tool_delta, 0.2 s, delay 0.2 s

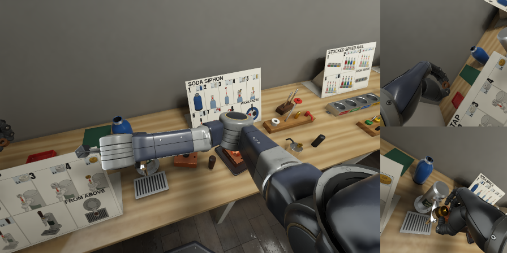R -170 505 306, 0 100 1, -5 0 100, 21, tips 16 21 106, 17 71 107, 6 44 70, -10 40 61, -22 39 55. L -481 349 252, -21 94 27, -11 25 -96, 14, tips 14 -30 125, 23 -60 125, 6 -60 125, -10 -43 56, -22 -42 51. Base. Head -17 49. Camera 726, 0 75 66, 100 0 0

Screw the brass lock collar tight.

R501501501501500405499t500501500i500500500m500500504r500500504l500500503 L501499500500500500486t501490498i499505499m500504498r500500500l501501501 B500500500 E501500
